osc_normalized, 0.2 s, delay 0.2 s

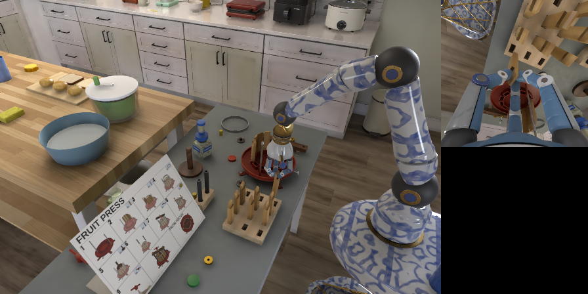R 455 -38 945, 1 0 -100, 100 -9 1, 3, tips 0 -13 146, 6 6 144, -6 6 144. Base. Camera 234 786 1703, 38 -70 -61, -88 -47 -1

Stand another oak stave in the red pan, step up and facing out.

[0.027, -0.248, 0.136, 0.015, -0.001, -0.573, 1.00, 0.000, 0.000, 0.000, 0.000, 0.000, 0.000, 0.000, 0.000, 0.000, 0.000, 0.000, 0.000]
